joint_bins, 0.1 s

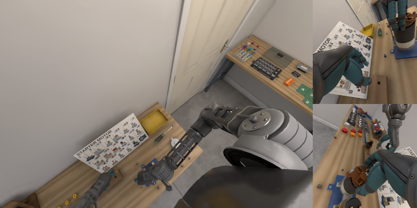R joints 16 29 -90 108 -6 -47 38, 189 60 184, 1 2 -100, 50 87 2, 65, tips 15 4 124, 24 84 125, 6 84 125, -10 42 56. L joints -4 48 -37 100 -110 41 124, 341 210 173, 0 0 -100, -34 94 0, 38, tips 15 -20 124, 23 -73 125, 6 -73 125, -10 -40 66. Torso joints 744. Base. Camera 200 -46 1026, 28 -32 -90, -75 -66 0

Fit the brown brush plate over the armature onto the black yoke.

128 128 128 127 128 129 128 133 128 128 128 128 128 128 128 128 128 128 128 128 128 128 128 128 128 128 128 100 128 128 128 128 128 128 128 128 128 128 128 128 128 128 128 128
